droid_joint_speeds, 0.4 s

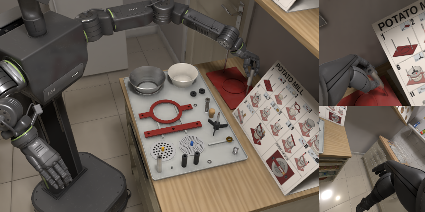R joints 142 87 -120 137 80 -80 51, 401 -298 288, 0 0 -100, 100 0 0, 81, tips 13 -10 103, 18 89 104, 3 90 105, -11 90 102, -24 88 86. L joints 96 61 -109 61 72 -45 70, 644 545 166, 26 -17 -95, -61 -79 -3, 12, tips 14 -27 104, 21 -52 106, 6 -51 105, -9 -36 47, -18 -35 43. Torso joints 745. Base. Camera 899 -548 1012, -39 59 -70, 83 55 0

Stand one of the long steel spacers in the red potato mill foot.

[0.00, 0.00, 0.00, 0.00, 0.00, 0.00, 0.00, 0.00, 0.000, 0.000, 0.000, 0.000, 0.000, 0.000, 0.000, 0.000, 0.000, 0.000, 0.000, 0.000, 0.000, 0.000, 0.000, -0.34, 0.10, 0.08, 0.00, 0.05, 0.61, 0.20, 1.00, 0.000, 0.000, 0.000, 0.000, 0.000, 0.000, 0.000, 0.000, 0.000, 0.000, 0.000, 0.000, 0.000, 0.000, 0.000, 0.000, 0.000, 0.000, 0.000]
